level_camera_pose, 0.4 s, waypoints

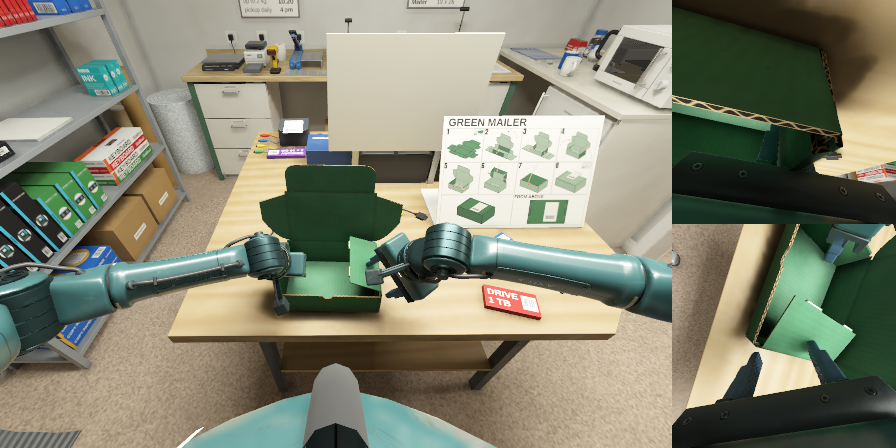R 95 479 353, -29 87 41, -53 -50 69, 63. L -117 539 422, 2 85 53, -100 1 3, 14. Base. Head 0 43. Camera 560, 0 68 73, 100 0 0
R524620338471587541447450569063 L471635355502585553400501503014 B500500500 E500500

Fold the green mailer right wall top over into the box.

R520625339493600505415491551049 L471638356502584554400500502014
